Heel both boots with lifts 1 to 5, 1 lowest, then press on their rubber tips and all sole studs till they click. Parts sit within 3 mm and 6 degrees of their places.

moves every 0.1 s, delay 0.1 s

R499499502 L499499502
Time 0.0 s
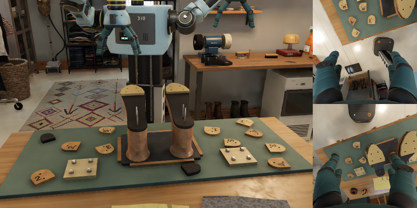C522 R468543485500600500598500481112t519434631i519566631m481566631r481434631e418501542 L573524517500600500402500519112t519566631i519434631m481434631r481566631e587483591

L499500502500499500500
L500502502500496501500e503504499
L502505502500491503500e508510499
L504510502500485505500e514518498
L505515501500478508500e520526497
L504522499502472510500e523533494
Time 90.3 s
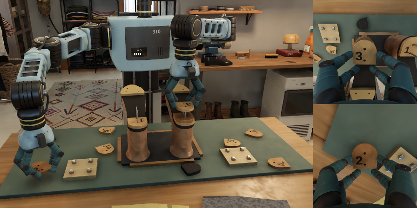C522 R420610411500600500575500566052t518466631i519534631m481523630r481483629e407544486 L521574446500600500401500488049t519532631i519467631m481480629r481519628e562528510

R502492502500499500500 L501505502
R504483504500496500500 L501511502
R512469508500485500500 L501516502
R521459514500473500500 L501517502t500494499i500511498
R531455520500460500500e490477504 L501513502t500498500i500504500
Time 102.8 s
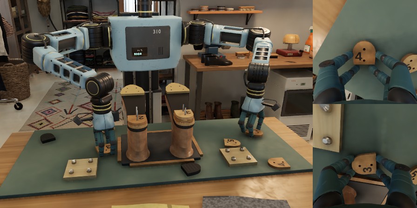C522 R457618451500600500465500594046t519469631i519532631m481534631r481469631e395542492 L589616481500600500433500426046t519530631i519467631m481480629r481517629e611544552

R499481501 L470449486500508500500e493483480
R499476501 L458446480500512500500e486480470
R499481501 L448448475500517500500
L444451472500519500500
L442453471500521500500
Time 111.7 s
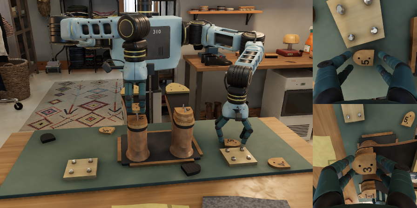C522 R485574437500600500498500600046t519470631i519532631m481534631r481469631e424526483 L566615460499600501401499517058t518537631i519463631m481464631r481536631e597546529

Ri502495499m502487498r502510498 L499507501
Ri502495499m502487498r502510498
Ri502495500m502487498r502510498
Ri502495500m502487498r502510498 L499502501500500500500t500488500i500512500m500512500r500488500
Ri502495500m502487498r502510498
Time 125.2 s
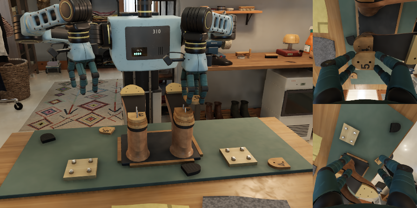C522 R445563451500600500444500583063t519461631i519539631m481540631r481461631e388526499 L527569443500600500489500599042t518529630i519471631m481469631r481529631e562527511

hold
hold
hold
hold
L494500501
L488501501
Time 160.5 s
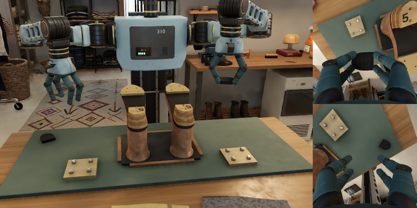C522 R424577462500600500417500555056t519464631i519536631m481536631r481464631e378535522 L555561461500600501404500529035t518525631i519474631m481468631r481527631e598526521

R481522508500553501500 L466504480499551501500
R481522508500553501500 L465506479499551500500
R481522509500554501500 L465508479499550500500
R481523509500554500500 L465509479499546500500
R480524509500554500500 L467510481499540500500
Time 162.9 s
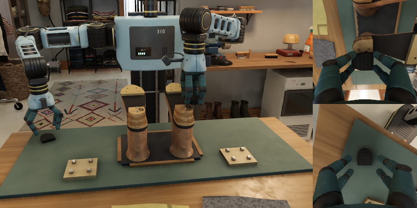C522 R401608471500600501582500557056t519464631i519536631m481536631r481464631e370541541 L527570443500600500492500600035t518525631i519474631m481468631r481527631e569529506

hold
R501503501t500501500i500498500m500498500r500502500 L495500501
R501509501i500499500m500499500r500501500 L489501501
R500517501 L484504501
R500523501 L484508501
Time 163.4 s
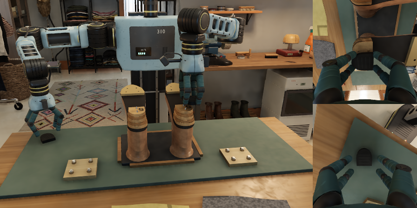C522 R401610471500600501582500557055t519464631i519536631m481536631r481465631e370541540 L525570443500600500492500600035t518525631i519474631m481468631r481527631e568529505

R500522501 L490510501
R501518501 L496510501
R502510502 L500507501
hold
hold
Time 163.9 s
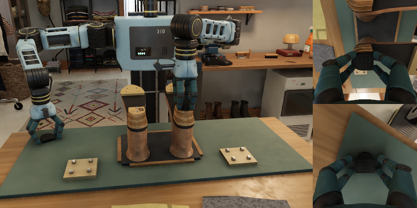C522 R401618471500600500582500557055t519464631i519535631m481536631r481464631e371542539 L521574443500600500492500600035t519525631i519474631m481468631r481527631e565530505

R501503501500500500500t500506500i500494500m500494500r500506500
Rt500512500i500488500m500488500r500512500
hold
R500503501t500512500i500488500m500488500r500512500
Rt500501499i500497499m500498499r500503499
Rt500502499i500493498m500492498r500509498
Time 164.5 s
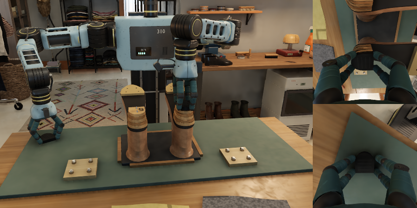C522 R401617471500600500582500557041t519473631i519530631m481529631r481469632e371542539 L521574443500600500492500600036t519525631i519473631m481468631r481527631e565530505

Rt500506498i500490497m500485496r500514496
Rt500507498i500489497m500483496r500516496
Ri500492498m500484496r500514497
Rm500485497
hold
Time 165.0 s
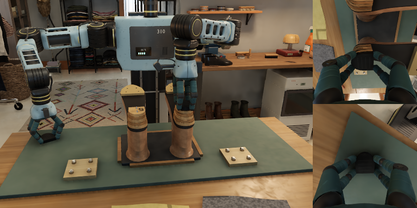C522 R401618471500600500582500557035t519474630i519526630m481529631r481472630e371542539 L521574443500600500492500600036t519525631i519473631m481468631r481527631e565530505

hold
R500501501
R500496501
R500489501
R501480501m500484496
R502476501 L502500502
R502481501
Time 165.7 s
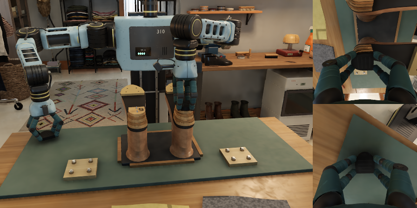C522 R401615471500600500582500557035t519475630i519526630m481528631r481472630e370542540 L521574443500600500492500600036t519525631i519473631m481468631r481527631e565530505

hold
R500496501
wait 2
L502501501t500487496i500519494m500522495r500480494
L502502501t500476490i500536483m500539485r500464483
L501505501t500465482i500549468m500553470r500450468
L502507501t500465482i500549468m500553469r500450467
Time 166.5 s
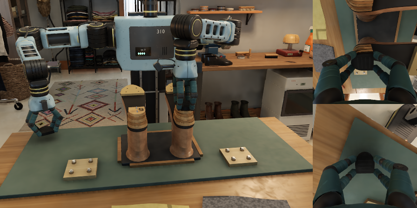C522 R401610471500600500582500557035t519475630i519526630m481528631r481472630e370541540 L521574443500600500492500600034t519524630i519474631m481468631r481526631e565530505

L502510501m500554468
L502512501t500467483i500547469m500553469
L502512501i500547468
hold
L502508500
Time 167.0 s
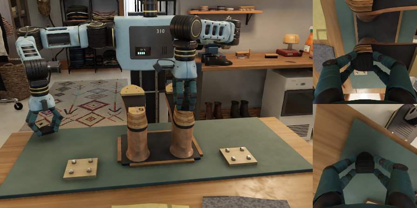C522 R401610472500600500582500557035t519475630i519526630m481528631r481472630e370541540 L520574443500600499493501600031t519523629i519476630m481468631r481525630e566531505

L502504500
L502501500
L502499500
L502498500501500501500
L502497501
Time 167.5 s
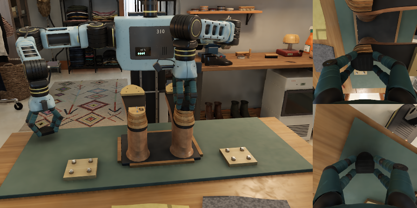C522 R401610471500600500582500557035t519475630i519526630m481528631r481472630e370541540 L520574443501600500493500600031t518523629i519476630m481468631r481525630e565531505

hold
L502498501
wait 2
Lt500482494i500528489m500532490r500472489
L502500501t500501500i500501500m500501500r500501500
Lt500502500i500498500m500498500r500502500
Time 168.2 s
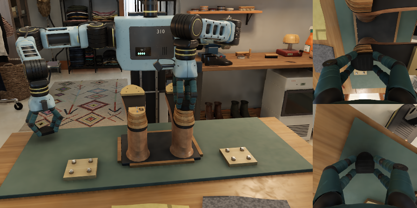C522 R401610471500600500582500557035t519475630i519526630m481528631r481472630e370541540 L521574443500600500493500600032t518524630i519475630m481467631r481526630e565530505

L502500501t500503500i500497500m500496500r500503500
Lt500509500i500491500m500491500r500508500
Lt500512501i500489500m500490500r500509500
Lt500509501i500489500m500495500
Li500495501m500502500
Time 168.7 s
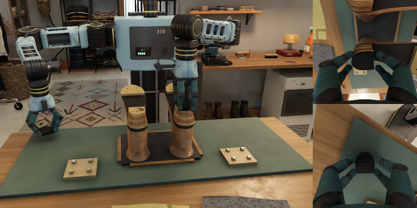C522 R401610471500600500582500557035t519475630i519526630m481528631r481472630e370541540 L521574443500600500492500600054t518535631i519465631m481458631r481535631e565530505

Li500499501m500505500r500501501
Li500501500
hold
hold
L501496502
L501489502
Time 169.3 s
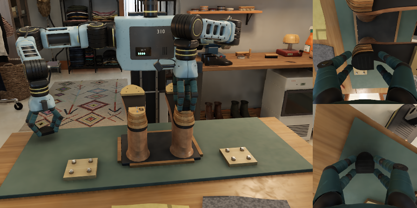C522 R401610471500600500582500557035t519475630i519526630m481528631r481472630e370541540 L521574443500600500493500600058t518537631i519463631m481462631r481537631e565530505

L501486502500493500500
L501488501500481500500
L501493501500466500500
L502496501500455500500
L502497501500449500500t500499500m500501500
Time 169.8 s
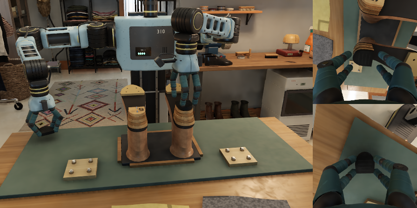C522 R401610471500600500582500557035t519475630i519526630m481528631r481472630e370541540 L521569443500600500468500595058t518537631i519463631m481462631r481537631e564528505

L502498501500447500500
L502497502500446500500
L501497502500446500500
L502497502500448500500
L502498501500452500500
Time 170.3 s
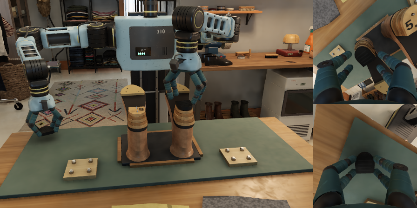C522 R401610471500600500582500557035t519475630i519526630m481528631r481472630e370541540 L521568443500600500410499543058t518537631i519463631m481463631r481537631e564528505

L502498501500459500500
L501498501500468500500
L501499502500477500500
L501499502500486500500
Rt500504499i500493499m500483495 L501499502499492500500
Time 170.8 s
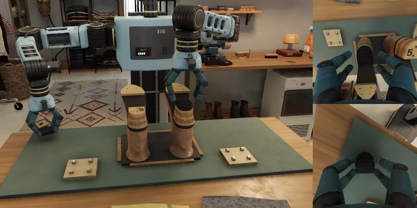C522 R401610471500600500582500557035t519475630i519526630m481528631r481472630e370541540 L521568442499600500400499495057t518537631i519463631m481463631r481537631e564527505

hold
hold
hold
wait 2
L501507501t500497500i500504500m500504499r500496499
L501514501t500494500i500509500m500509499r500491499
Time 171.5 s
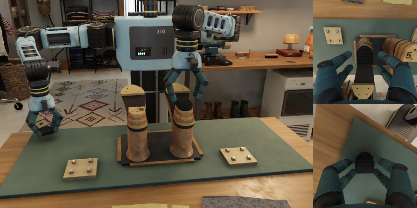C522 R401610471500600500582500557035t519474630i519525630m481527630r481472631e370541540 L521568443500600500401500488057t518537631i519463631m481463631r481537631e565527505

L501517501t500498500i500503500m500503500r500497500
L501513502t500494499i500508499m500508499r500492499
L501508502500500500500t500501500i500499500m500498500r500501500
L501504502
hold
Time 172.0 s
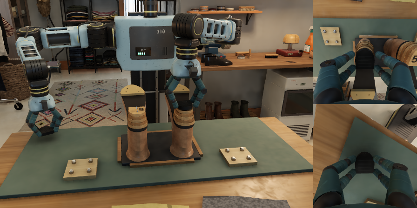C522 R401610471500600500582500557035t519474630i519525630m481527630r481472631e370541540 L521573442500600500401500488046t518531631i519470631m481469630r481531631e566530505

hold
Lt500494500i500506500m500506500r500494500
Lt500488500i500511500m500512500r500489500
Lt500491500i500508500m500508500r500492500
Lt500500499i500503499m500504499r500496499
Lt500498498i500507497m500510497r500489497
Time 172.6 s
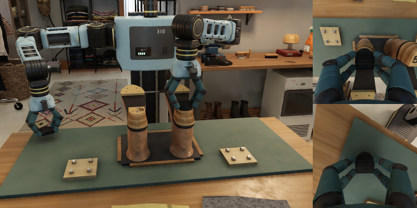C522 R401610471500600500582500557035t519474630i519525630m481527630r481472631e370541540 L521574442500600500401500488036t518526631i519474631m481471631r481529631e566530505

Li500507498
Lm500509498r500490497
Li500507499m500511498r500488497
Lt500496499i500508498m500512497r500487497
Lt500495499i500510497m500514497r500485496
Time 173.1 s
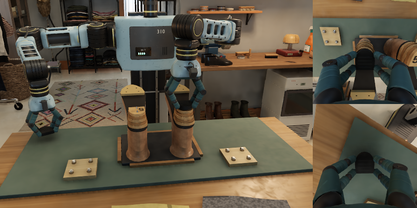C522 R401610471500600500582500557035t519474630i519525630m481527630r481472631e370541540 L521574442500600500401500488035t519526630i519475630m481471631r481529631e566530505

hold
L501498502
L501496502i500509498
L501493502
L501492501
L501493501
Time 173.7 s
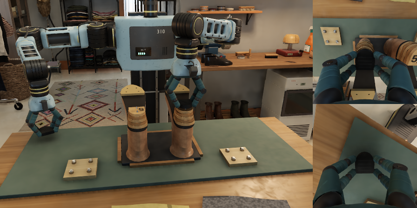C522 R401610471500600500582500557035t519474630i519525630m481527630r481472631e370541540 L521572442500600500401500488034t519526630i519475630m481472631r481529631e566529505

hold
hold
hold
L502502502
L502504501500499500500
L502507501
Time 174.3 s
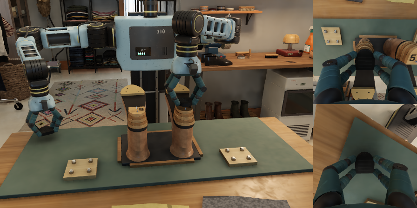C522 R401610471500600500582500557035t519474630i519525630m481527630r481472631e370541540 L521572442500600500401500488034t519526630i519475630m481472631r481529631e565529505

L501507501
hold
L501502502
hold
hold
hold
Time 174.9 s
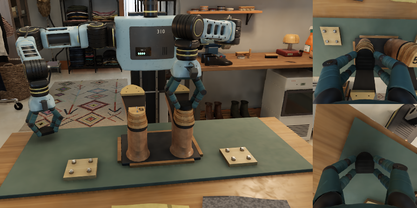C522 R401610471500600500582500557035t519474630i519525630m481527630r481472631e370541540 L521574442500600500401500487034t519526630i519475630m481472631r481529631e565530505

Rt500505500m500485496r500515497 L501501501t500486496i500523492m500527491r500471490
L501502501t500474490i500539480m500543478r500456477
L501505502t500472488i500542475m500547473r500452472
Rt500502500i500499500m500489498r500510498 L501507502t500478491i500535482m500540480r500459479
L501510502t500476490i500539478m500544476r500455475
L501513502t500472487i500543473m500548471r500451470
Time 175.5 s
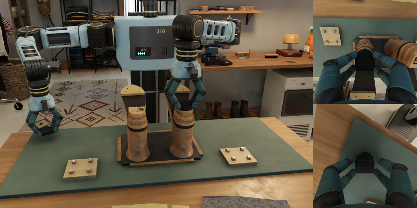C522 R401610471500600500582500557036t519474631i519526631m481528631r481472631e370541540 L521574442500600500401500487030t519523629i519477630m481473630r481528630e566530505

Rt500502499i500497499m500489497 L501513501t499471487i500545471m500550469r500450468
Lt499471486i500545470m500549469r500450469
L501507501
L501502501
L501499501
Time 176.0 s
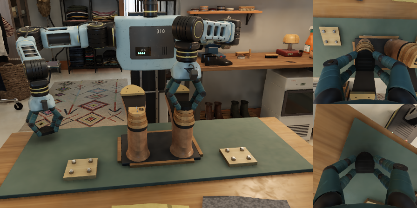C522 R401610472500600500582500557036t519474630i519526630m481528630r481471631e370541540 L521575442500600500401500487029t519523629i519477630m481473630r481527630e565531505

Rt500503500m500488497 L501498502
Rt500504500i501495500m500486497r501512497 L501497502
Rt500505499i501494499m500485496r501514496
hold
Lt500474488i500541475m500545474r500454474
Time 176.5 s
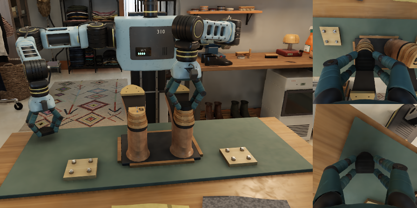C522 R401610471500600500582500557035t519474631i519526631m481528630r481472631e370541540 L521575442500600500401500487029t519523629i519478630m481473630r481528630e565530505

R501499502t500501500i501497500m500489498r501509498 Lt499471486i500544471m500549470r500450469
Rr501509498
Rm500488497r501509498 Lt499471486
R501498502r501509498 Lt500477490i500536480m500540480r500459480
R502492501i501497499 Lt500492498i500514496m500515496r500485496
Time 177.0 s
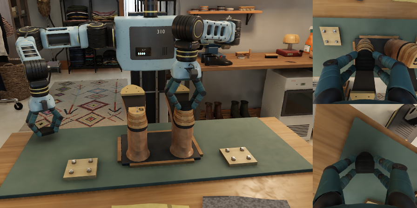C522 R401610471500600500582500557036t519474631i519526631m481528631r481471630e370541540 L521574442500600500401500487029t519523629i519477630m481473630r481527630e565530505

R505484500500497500500i501497499m500489497r501510498 Lt500501500i500499500m500499500r500501500
R514473497500488500500r501510498 Lt500503500i500497500m500497500r500503500
R524464494500477500500t500503499i501498499r501510498 L501498502t500504500i500496500m500495500r500504500
R537458489500465500500r501510498 L502493502t500506501i500493500m500495500r500505500
R546458485500456500500t500504499i501496499m501487497r501511497 L504486503t499507501i500492500
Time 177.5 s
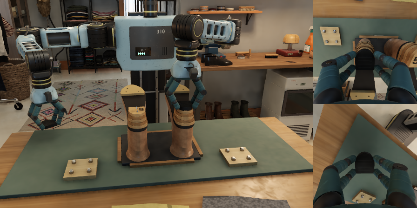C522 R406601470500600500571500570036t519474631i519526631m481528630r481471630e371540539 L521574442500600500401500487038t519527629i519473630m481468630r481531630e565530505

R552461483500451500500i501494499m501486496r501513497 L513479508t499505501i500495500m500499500r500501500
R552466483500449500500t500505499i501492499m501484496r501515497 L526474516i500497501m500500501
R551470484500448500500i501493499r501514497 L544475526
R551474486500448500500i501493499r501514497 L558479535
R550476486500448500500i501494499r501514497 L566484540
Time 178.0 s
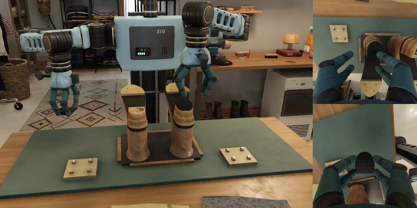C522 R427586462500600500506500600035t519474631i519525631m481528630r481472630e377540522 L531565447500600499401500487051t518533631i519466631m481466631r481534631e574527507

R550478485500448499500i501494499r501515497e530489464 L569487542
R549479484500448499500i501494499m501485496r501515497e532487465 L569491542
R549480484499448499500i501494499m501485496r501515497e536486466 L568493541
R550481484499449500500i501493498r501514496 L563497538
R552481484499449500500i501493498m501485496r501514496 L556500534
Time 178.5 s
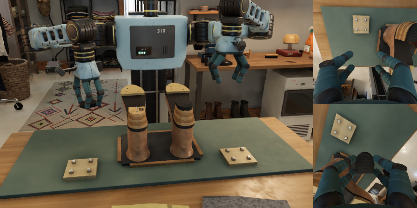C522 R448577455500600501434499575035t519474631i519525631m481528630r481472631e391536506 L560560464499600499401499487051t518533631i519466631m481466631r481534631e601527523

R555482483499449500500i501493498r501514496 L544503527
R558483481499449499500i501494499m501485496r501514497 L532506521
R558486481500453499500i501494499m501485496r501514497 L519507513
R555488482500459499500i501494499m501485496r501514497 L510506507
R545493486499471499500i501494499m501485496r501514497 L504504503
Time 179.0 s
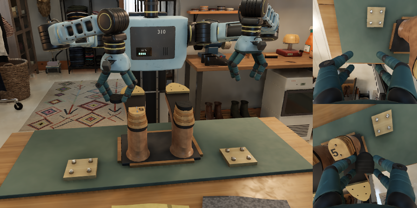C522 R473569447499600501401499510035t519474631i519525631m481528630r481472631e412532493 L576562474499600499401499487051t518533631i519466631m481466631r481534631e612531537

R534497489499481499500i501493498m501485496r501514496
R521502494i501493498m501485496r501514496 L499500502
R511504497499496499500i501494498m501485496r501514496
R504503499t499503499i501496499m501487497r501512497
Rt499502500i501499500m501489498r501510498
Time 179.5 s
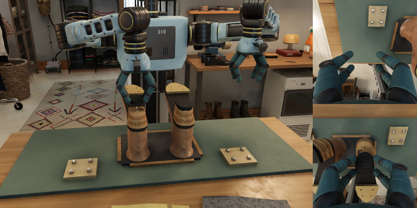C522 R485569443500600501401500487035t519474631i519525630m481528630r481472630e427531489 L577563474500600500401500487051t518533631i519466631m481466631r481534631e613531538

Ri501498500m501489498r501510498
Ri501498500m501489498r501509498
Ri501497499m501489497r501509498
Ri501497499m501488497r501509498
Ri501497499m501488497r501509498
R498500501i501497499m501489497r501510498 L498499501
R497500501i501498499m501489497r501510498 L497499501
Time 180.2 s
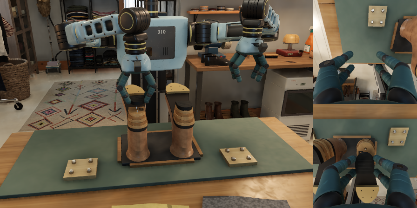C522 R485569442500600500401500487036t518474631i519526631m481528630r481471630e427531489 L577563474500600500401500487051t518533631i519466631m481466631r481534631e613531538

Ri501498500m501489498r501510498
R497500502i501497500m501489498r501510498
Ri501497500m501489498r501510498
Ri501497499m501489497r501509498
Ri501497499r501509498
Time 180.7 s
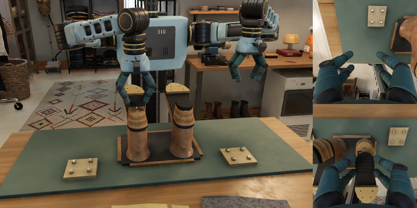C522 R485569442500600500401500487036t518474631i519526631m481528630r481471630e426531489 L576563474500600500401500487051t518533631i519466631m481466631r481534631e613531537

Ri501497499r501509498 Lt500501501m500499500r500501501
Rt500503499i501497500m501489498r501510498 Lt500508502i500493501m500493501r500507502
Ri501498500r501510498 Lt500519503i500481502m500481502r500519503
Ri501497500r501510498 Lt500526501i500472501m500473501r500527501
Ri501497499r501509498 Lt500524498i500474498m500474498r500526498
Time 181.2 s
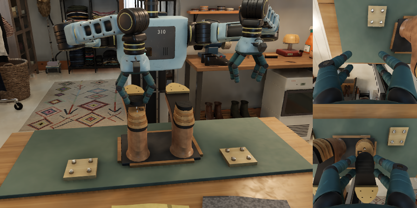C522 R485569442500600500401500487036t518474631i519526631m481528630r481471630e426531489 L576563474500600500401500487066t518542633i519460633m481460633r481540633e613531537

Ri501497499r501509498
Ri501497499r501509498 Li500492498
Rr501509498 Lm500497499r500503499
Rr501509498
R499500499r501509498 Lt500490500i500510500m500510500r500490500
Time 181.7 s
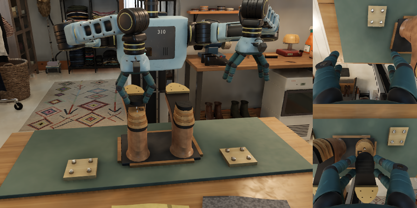C522 R485569442500600500401500487036t518474631i519526630m481528631r481471630e426531489 L576563474500600500401500487112t518565631i519434631m481434631r481566631e613531537

R500500495r501509498 L498498500t500488500i500512500m500512500r500488500
R500503491 L497498498t500489500i500511500m500512500r500488500
R501506490 L495499496t500489500i500511500m500511500r500489500
R500510492 L494502494t500489498i500511500m500511499r500489499
R500511495 L492505491t500489493i500511496m500511494r500489494
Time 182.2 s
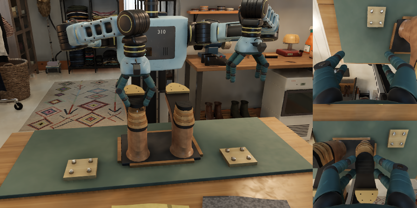C522 R485571439500600500401500487036t518474631i519526630m481528631r481471630e428531489 L575563473500600500401500487085t518549631i519449631m481449631r481551631e612531536

R499509499m500488497 L490509489t500486486i500511490m500512488r500488488
R499505501 L489512488t500485484i500515484m500517483r500483483
L488515487t500488486i500515484m500514485r500486485
Rt500504499i500496500m500487497r500511498 L487518485t500491490i500512487m500511488r500489488e490501486
R499500501t500505499i500494499m500485496r500513497 L486521484t500492495i500508491m500508493r500492493
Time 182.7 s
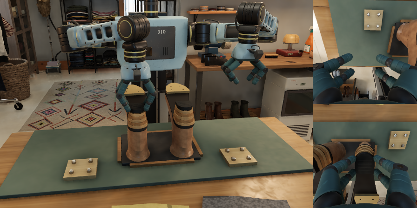C522 R485574438500600500401500487036t518474631i519526630m481528631r481471630e429532489 L571568468500600500401500487042t518528613i519470616m481471614r481529615e609532532

Rt500506499i500492499m500484496r500515497 L486524483t500490498i500508495m500508496r500492496
Rt500504499i500495499m500486496r500513497 L486525484t500496499i500509497m500509498r500491498
Rt500502499i500498499m500488497r500510498 L486526484t500496500i500505499m500504499r500496499
L487527484t500499500m500502500r500498500
Rt500503499i500497499 L488528485t500497499i500502498m500502498r500498498
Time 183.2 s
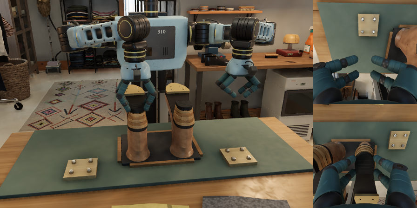C522 R485574438500600500401500487036t518474630i519526630m481528630r481471630e429532489 L566578460500600500401500487023t519519609i519480609m481481609r481519609e605534526

Rt500504500i500495500m500486497r500512498 L488529486t500499500i500502500m500502500r500498500
Rt500505499i500493499m500485496r500514497 L489529488t500499499i500502499m500502499r500498499
Rt500506499m500484496r500515497 L490530489t500497499i500505498m500505498r500495498
L490530489t500499500i500501500m500501500r500499500
L492531490t500500501i500500501m500500501r500500501
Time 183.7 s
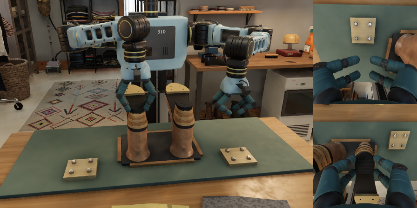C522 R485574438500600500401500487036t518474630i519526631m481528630r481471631e429532489 L561590454500600500401500487018t518517608i519483608m481483608r481517608e600539521

Rt500504499i500495499m500486496r500513497 L492530491
Rt500502500i500498500m500489498r500510498 L494529494
Rm500488497 L495526495t500501500
Rt500503500i500496500m500487497r500512498 L496524497
Rt500505499i500494499m500485496r500513497 L497520497
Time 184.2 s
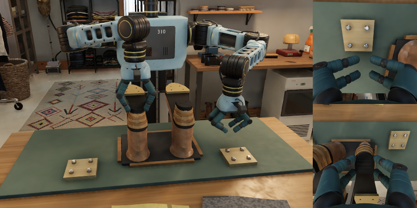C522 R485574438500600500401500487037t519473631i519526631m481528630r481471631e429532489 L558604450500600500401500487018t519517609i519483609m481483609r481517609e596544517

L497518499
Rt500503499i500498499m500489497r500510498 L498515499
L498513500
L499511501
Ri500496499m500488497r500511497 L500508501
